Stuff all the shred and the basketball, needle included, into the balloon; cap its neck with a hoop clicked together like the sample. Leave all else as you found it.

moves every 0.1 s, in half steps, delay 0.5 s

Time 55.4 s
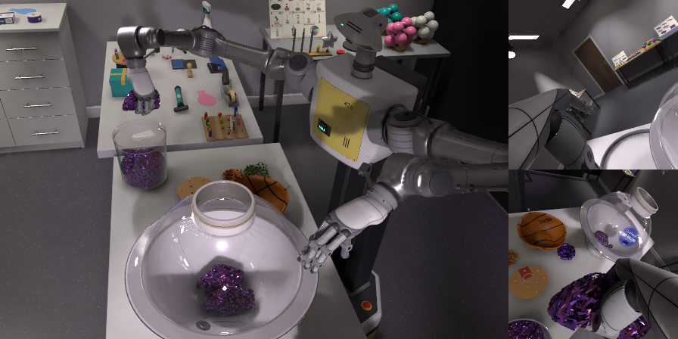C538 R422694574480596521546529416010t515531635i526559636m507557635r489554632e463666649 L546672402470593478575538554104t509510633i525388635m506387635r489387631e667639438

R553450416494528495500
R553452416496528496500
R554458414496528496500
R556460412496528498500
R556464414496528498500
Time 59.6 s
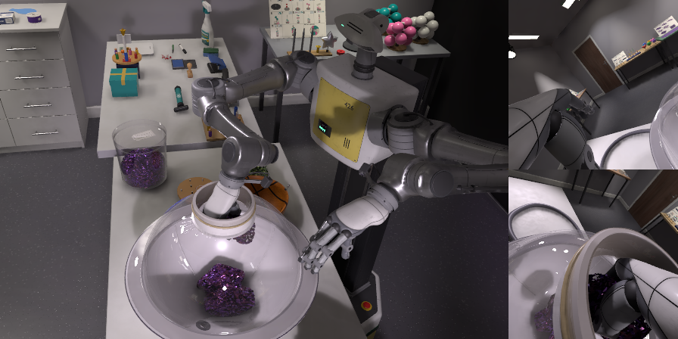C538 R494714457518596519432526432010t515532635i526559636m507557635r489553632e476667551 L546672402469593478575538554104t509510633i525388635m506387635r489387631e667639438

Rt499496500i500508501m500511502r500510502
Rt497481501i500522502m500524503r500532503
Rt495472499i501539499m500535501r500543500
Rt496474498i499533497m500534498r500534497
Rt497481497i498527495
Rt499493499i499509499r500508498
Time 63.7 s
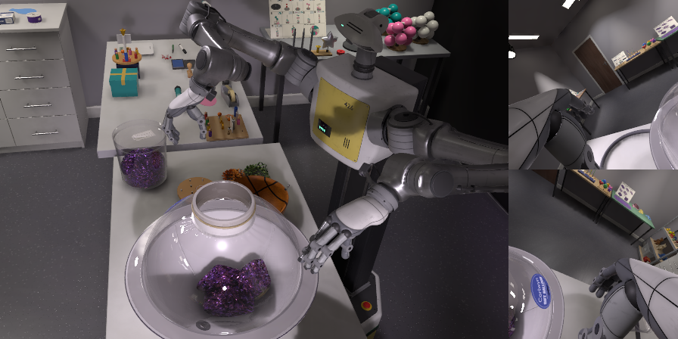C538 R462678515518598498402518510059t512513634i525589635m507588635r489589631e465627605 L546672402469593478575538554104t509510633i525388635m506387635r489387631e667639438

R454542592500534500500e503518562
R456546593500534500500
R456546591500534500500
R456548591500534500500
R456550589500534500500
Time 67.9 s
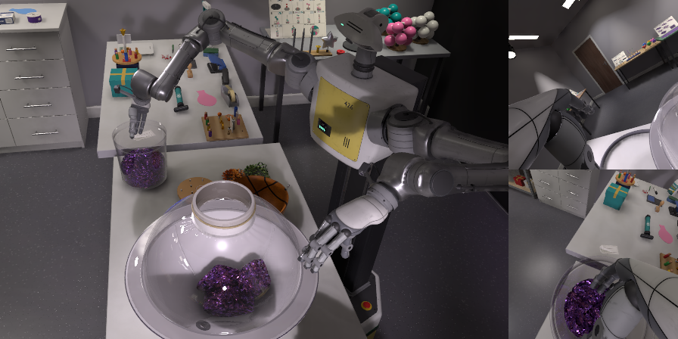C538 R396747609479587456486542590079t511503634i525598635m507599635r489599631e471658662 L546671402469593478575538554104t509510633i525388635m506387635r489387631e667639438

R502592502
R502586502
R502566502
R504544502
R504524502i500501501r500501500
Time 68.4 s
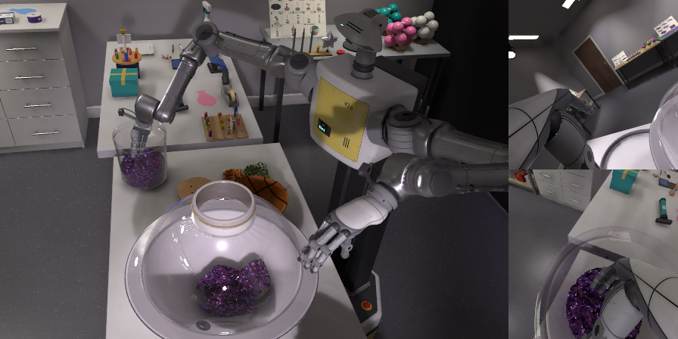C538 R395771609478587455485543589079t511503634i525598635m507599635r489599631e467670656 L546672402469593478575538554104t509510633i525388635m506387635r489387631e667640438

Rm499501500
Rm499502500
R500504504r499503500
Rt500502500m500499500r499499500
Rt501506500i500498499m500495500r500495500
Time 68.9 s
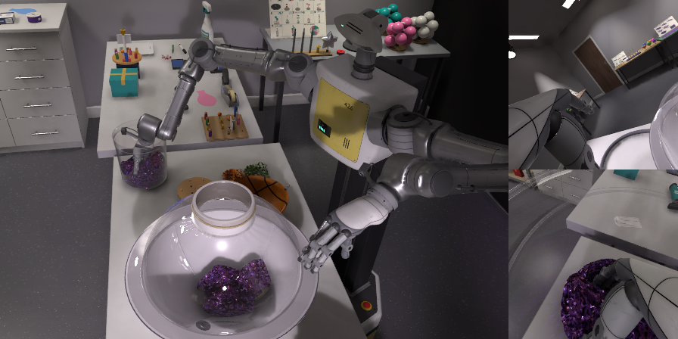C538 R395788608478587455485542589078t511503634i525598635m507598635r489598631e465680653 L546672402469593478575538554104t509510633i525388635m506387635r489387631e667640438

Rt501509500i500494499m500492500r500492500
Rt502511500i500492499m500490500r500490500
Rt502512500i500491500m500490500r500490500
Rt502512500i500490500m500489500r500490500
Rt502511500i500489500m500489500r500490500
Rt502510500i500489500m500489500r500489500
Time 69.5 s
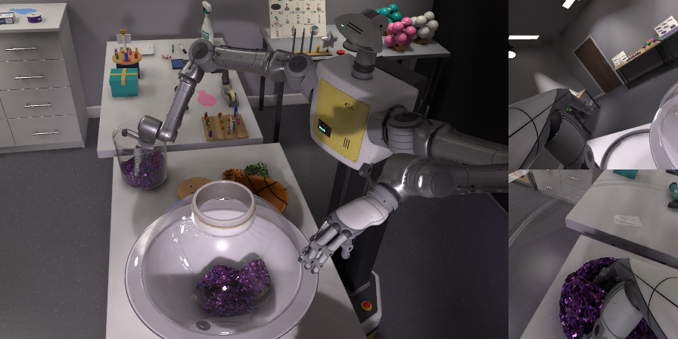C538 R395788608478587456485542590073t511505634i524596636m506593635r489594631e465680652 L546672402469593478575538554104t509510633i525388635m506387635r489387631e667640438

Rt502510500i500489500m500489500r500489500
Rt502510500i500488500m500489500r500489500
Rt502511500i500488500m500495500r499494500
Rt500499500i500494500m500495500r499495500
Ri500494500
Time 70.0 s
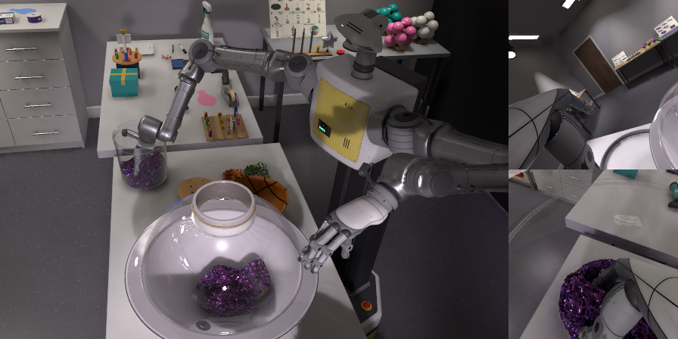C538 R396789609478587455485542589045t513518634i524581635m507577635r489578631e465680653 L546672402469593478575538554104t509510633i525388635m506387635r489387631e667640438

Rt501510498i500494498m500496499r500494499
Rt502523496i499490497m500495498r500494499
Rt503530493i498488495m500494497
Rt502524494i498489496m499494498r500496500
Rt502520494i499489496m499494498r500496500
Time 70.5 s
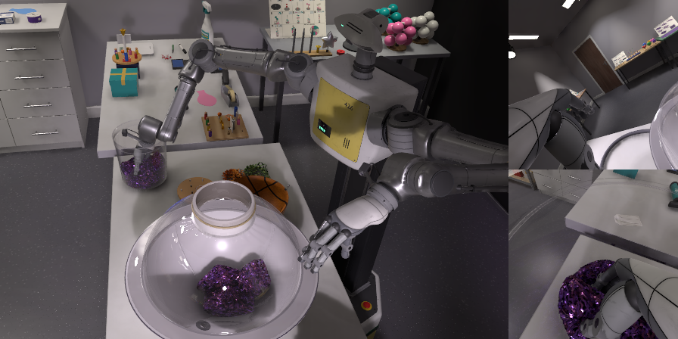C538 R396789609478587455485542589029t514522635i525568636m507566636r488567632e465680653 L546672402469593478575538554104t509510633i525388635m506387635r489387631e667640438

R500502500t501517495
Rt501518495m500494498r500496499
Rt501518494i498490497m500494498
Rt501519494i498490497m500493498r500496499
Rt501517495
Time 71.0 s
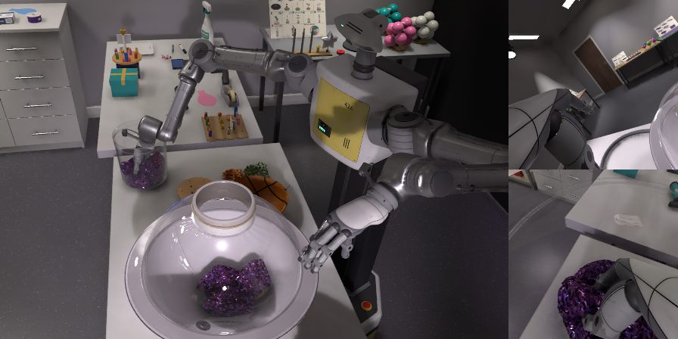C538 R396789609478587455485542589012t516534633i524562634m506562635r488562632e465680653 L546672402469593478575538554104t509510633i525388635m506387635r489387631e667640438

Rt501515496m500494498r500496499
R502500500t501513496i500492497
R502498500t501511497i500494498r501496499
R500496500t501509498i500495499m500496499
R500496500t501507498i499497499m500497499
R500494500t501506499i499497499
Rt501506499m500497499
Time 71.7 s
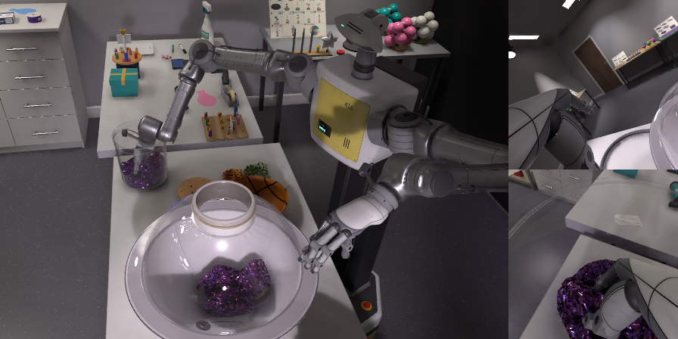C538 R396789609478587455485542589011t516533634i524560635m506560635r488558632e465680652 L546672402469593478575538554104t509510633i525388635m506387635r489387631e667640438

R500494500t501506499i500497499
Ri500497500
R502496500t501507499m500498499
R502496500
R502494500t501507499
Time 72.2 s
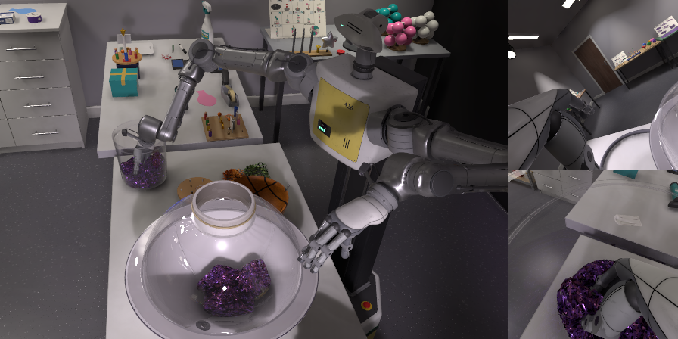C538 R395788609478587455485542589016t515529635i525562635m507560636r489557632e465680653 L546671402469593478575538554104t509510633i525388635m506387635r489387631e667640438

R502484502r500497500
R502472502
R502448504e503466510
R504426504e506452519
R505406506e514444525
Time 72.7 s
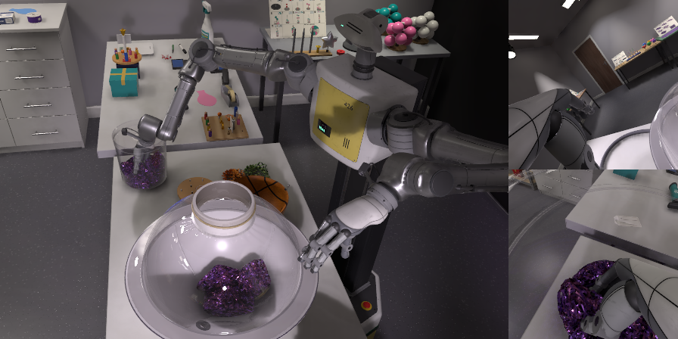C538 R396787608478587455485542589018t515527635i525562636m507560636r489557632e465679653 L546671402469593478575538554104t509510633i525388635m506387635r489387631e667640438

R506398505e516446525
R507396507e518444524
R505396506
R505396506
R503396506
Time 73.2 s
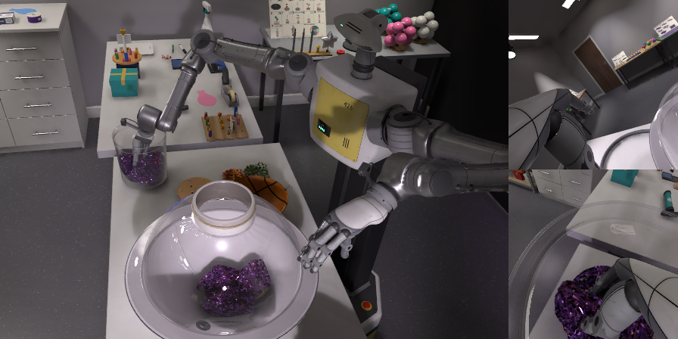C538 R396772609477586455485542589018t515527635i525562636m507561636r489556633e467669658 L546671402469593478575538554104t509510633i525388635m506387635r489387631e667639438

R505396506
R506396505
R506398505
R506408505
R504430504
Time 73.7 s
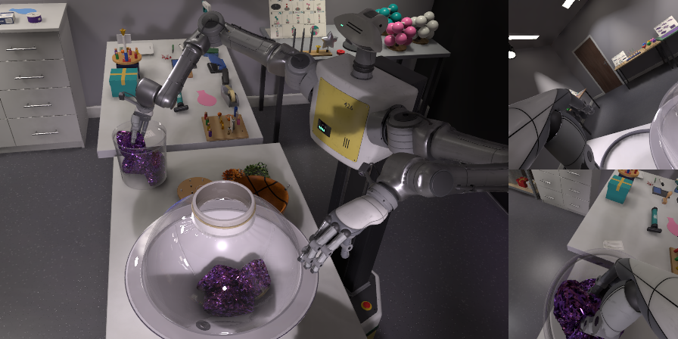C538 R397745611477586455485542589018t515527635i525562636m507561636r489555633e473656665 L546671402469593478575538554104t509510633i525388635m506387635r489387631e667640438

R502454502
R502476502
R502492502
hold
hold
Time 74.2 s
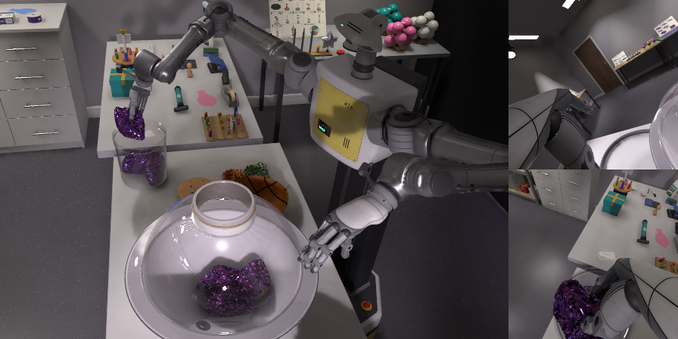C538 R398722612477586455485543589018t515527635i525562636m507561636r489555633e479648670 L546671402469593478575538554104t509510633i525388635m506387635r489387631e667640438

R521478468504486500500
R540456433508472499500e490484481
R551444416510466499500
R552444414510466499500
R551446416510464499500
R549446416510464499500
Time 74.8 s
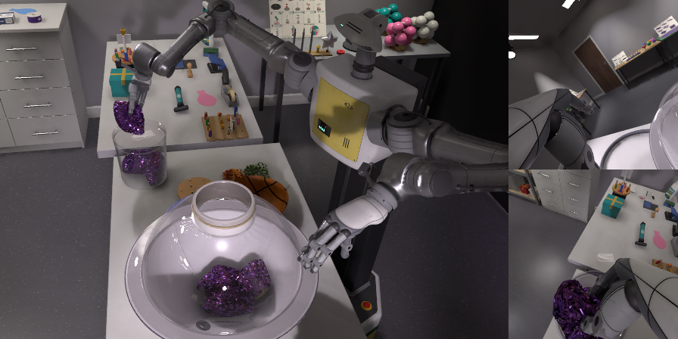C538 R399719612478587455485542589018t515527635i525562636m507561636r489555633e479647670 L546671402470593478575538554104t509510633i525388635m506387635r489387631e667640438

R549448418510464499500
R549448416510464499500
R549448416510464497500e475478444
R549446416510466499500
R551446416510466499500
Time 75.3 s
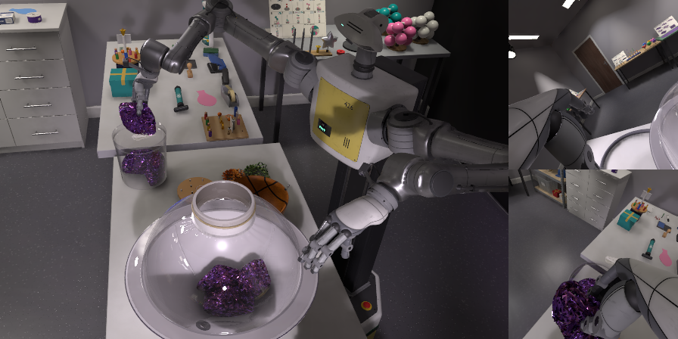C538 R411705590492591459458534584018t515527635i525562636m507561636r489555633e475643663 L546672402470593478575538554104t509510633i525388635m506387635r489387631e667640438

R551446418510466499500
R549446418510464499500
R549446418510464499500
R551450416510466497500e487470421
R551450416510466499500e491468419
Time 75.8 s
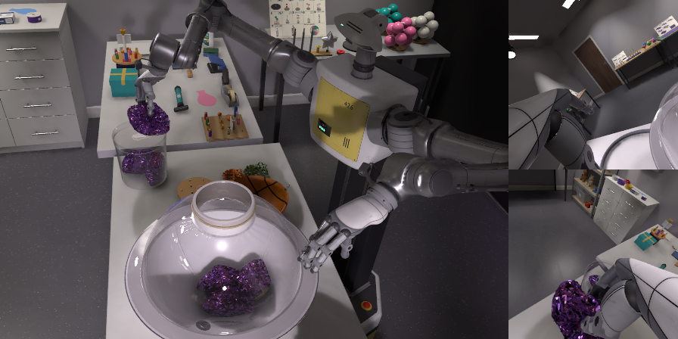C538 R424692568504594468433527569018t515527635i525562636m507561636r489555633e469638649 L546672402470593478575538554104t509510633i525388635m506387635r489387631e667639438

R553452416510464499500e495472417
R554456414508464499500e497476417
R554460414506466499500
R556462412504466498500
R556468414504464498500e509480416
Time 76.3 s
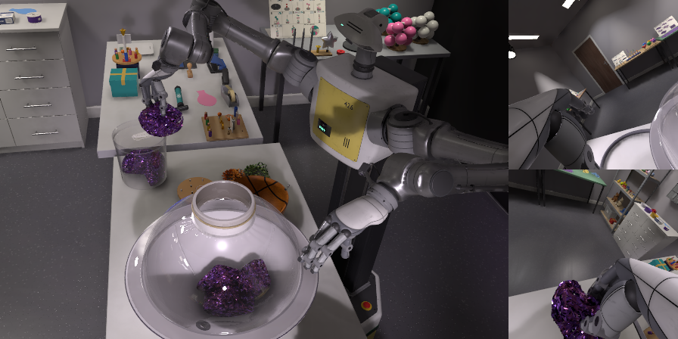C538 R438679546514597480415522548018t515527635i525562636m507561636r489555633e465631630 L546672402470593478575538554104t509510633i525388635m506387635r489387631e667639438

R556470412504464498500e521464418
R558474413504466498500e525466418
R560476413502466498500e523480418
R560482413500466498500e521494418
R558484413500466498500e521498418
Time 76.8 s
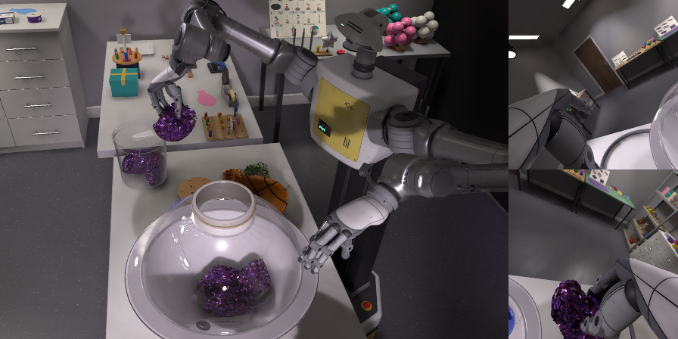C538 R452668523519598493404520520018t515527635i525562636m507561636r489555632e466625608 L546672402470593478575538554104t509510633i525388635m506387635r489387631e667639438

R558488411500466498500e523502416
R560492411498466498500e527506416
R562494413498466498500e531510418
R560492413498466498500e535510417
R560494413498466498500e539512415
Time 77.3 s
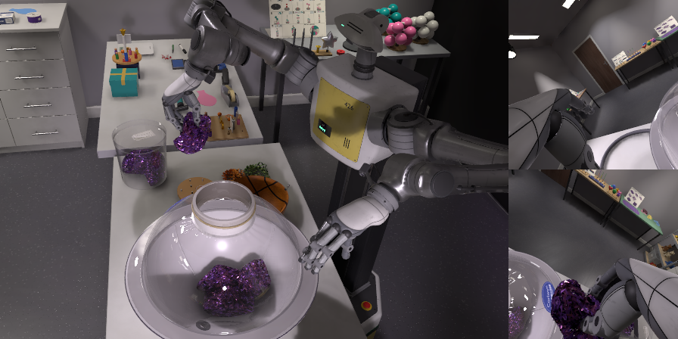C538 R467662499522598504403522489018t515527635i525562636m507561636r489555632e472619587 L546672401469593478575538554104t509510633i525388635m506387635r489387631e667639438

R560502413498468496500e543516417
R553520422498470496500
R546540434498474498500
R530566456498484500500
R514582479496492500500e486560477
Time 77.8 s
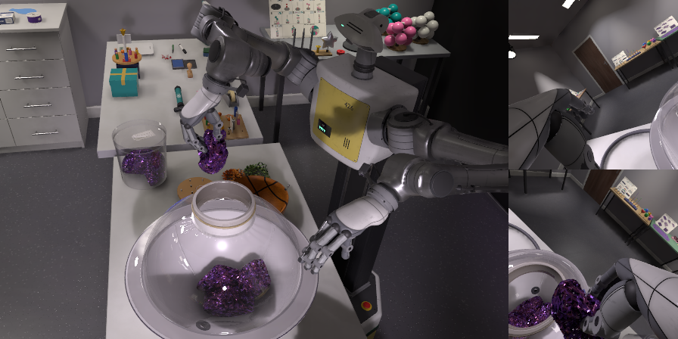C538 R483660475521597512412524460018t515527635i525562636m507561636r489555632e481620565 L546672401469593478575538554104t509510633i525388635m506387635r489387631e667639438

R504590496e477558490
R500592504
R502590504
R502592504
R502590504
